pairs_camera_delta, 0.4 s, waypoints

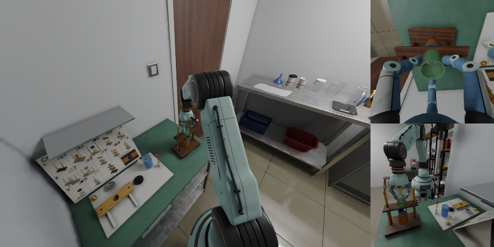R 5 29 857, 0 76 65, -98 14 -17, 46, tips 0 -31 147, 27 16 147, -27 15 146. Base. Camera 781, 0 -77 -64

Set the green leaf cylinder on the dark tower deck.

position x=+0 y=+0 z=-1 grip=+13 thumb thumb_x=+0 thumb_y=-6 thumb_z=+0 index index_x=+5 index_y=+3 index_z=+0 middle middle_x=-5 middle_y=+3 middle_z=+0 | base forward=+0 left=+0 turn_left=+0.0
